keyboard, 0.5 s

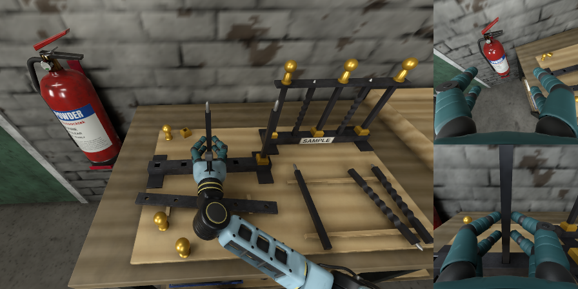R -21 411 391, -5 1 100, 100 -1 5, 14, tips 19 -14 132, 19 15 131, -19 15 131, -19 -15 131. L -464 97 245, 0 59 81, 96 22 -16, 89, tips 19 52 131, 19 -53 131, -19 -53 131, -19 53 131. Base. Head -3 46. Camera 548, 0 72 69, 100 0 0

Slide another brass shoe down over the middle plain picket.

R> d2 r2 s22 q1 l1 z30 thumb 0 -13 -1 index 0 13 0 middle 0 13 0 ring 0 -13 1 L> d86 f90 w15 k10 e14 l17 x26 thumb 0 -8 1 index 0 9 1 middle 0 9 1 ring 0 -9 1
